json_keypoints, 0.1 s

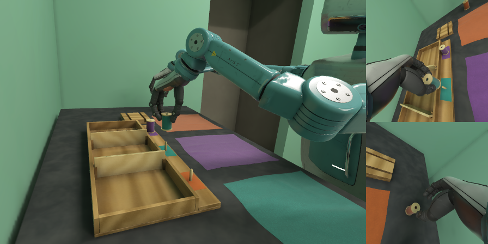R 680 -571 895, 0 0 -100, 95 -32 0, 46, tips 15 17 125, 24 77 126, 7 77 125. L 682 -27 920, 0 0 -100, -78 62 0, 24, tips 15 -29 125, 24 -68 125, 6 -67 125. Base. Camera 735 597 1087, -15 -95 -28, -99 14 7
{"right": {"points": [680.2, -571.1, 1015.1, 649.3, -560.8, 895.0, 711.5, -581.8, 895.1], "thumb": [15.2, 16.6, 124.7], "index": [23.5, 77.2, 125.8], "middle": [6.5, 77.3, 125.5]}, "left": {"points": [681.9, -27.5, 1040.4, 664.8, -13.6, 920.4, 699.0, -40.9, 920.4], "thumb": [15.1, -28.9, 124.6], "index": [24.0, -68.0, 125.3], "middle": [5.9, -67.2, 125.4]}, "base": [0.0, 0.0, 0.000]}

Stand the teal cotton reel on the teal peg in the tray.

{"right": {"points": [680.2, -571.2, 1015.0, 649.1, -560.8, 895.0, 711.5, -581.8, 895.0], "thumb": [15.3, 16.3, 124.7], "index": [23.5, 77.4, 125.8], "middle": [6.5, 76.9, 125.4]}, "left": {"points": [681.8, -27.6, 1040.6, 670.5, -18.3, 920.6, 693.2, -36.5, 920.6], "thumb": [15.1, -41.9, 120.6], "index": [22.9, -60.2, 123.5], "middle": [5.9, -60.2, 122.4]}}
